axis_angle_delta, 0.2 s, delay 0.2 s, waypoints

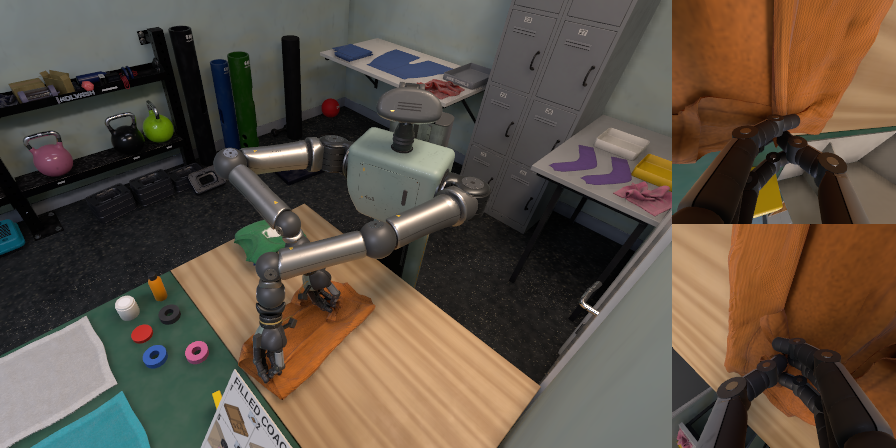R 421 -33 831, -5 47 -88, 16 -87 -47, 0, tips 0 -5 144, 23 -3 144, 0 11 149, -23 -2 144. L 707 -55 836, 42 23 -88, 14 94 31, 0, tips 0 0 142, 23 8 143, 0 -15 151, -23 8 143. Base. Camera 1074 320 1824, -66 -35 -66, -50 87 3

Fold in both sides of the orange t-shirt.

right position: 0.0 -0.7 0.0; rotation: -0.82 0.25 -0.52 0.4; thumb: 0.0 1.0 -0.5; index: 0.0 0.0 0.0; middle: 0.0 -1.4 -0.5; ring: 0.0 0.0 0.0
left position: 0.5 -0.4 -0.2; rotation: -0.71 -0.30 -0.64 0.6; thumb: 0.0 -0.7 -0.5; index: 0.0 0.0 0.0; middle: 0.0 1.9 -0.8; ring: 0.0 0.0 0.0
base: 0.0 0.0 0.0
